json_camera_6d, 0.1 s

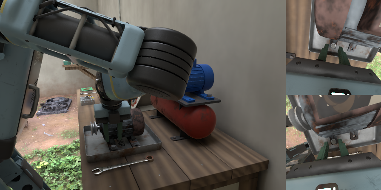R -101 143 701, -2 91 41, 95 -11 29, 32. L -78 95 879, 8 99 10, -95 11 -30, 32. Base. Camera 378, -2 -97 -26
{"right": {"position": [-0.101, 0.143, 0.701], "rotation": [-0.305, -0.392, 0.868, 0.952, -0.106, 0.287], "gripper": 0.032}, "left": {"position": [-0.078, 0.095, 0.879], "rotation": [0.304, 0.071, -0.950, -0.949, 0.111, -0.295], "gripper": 0.032}, "base": [0.000, 0.000, 0.000]}

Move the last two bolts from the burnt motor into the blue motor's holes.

{"right": {"position": [-0.101, 0.149, 0.700], "rotation": [-0.280, -0.394, 0.875, 0.960, -0.100, 0.262], "gripper": 0.032}, "left": {"position": [-0.079, 0.100, 0.880], "rotation": [0.400, 0.059, -0.915, -0.911, 0.136, -0.390], "gripper": 0.032}, "base": [0.000, 0.000, 0.000]}
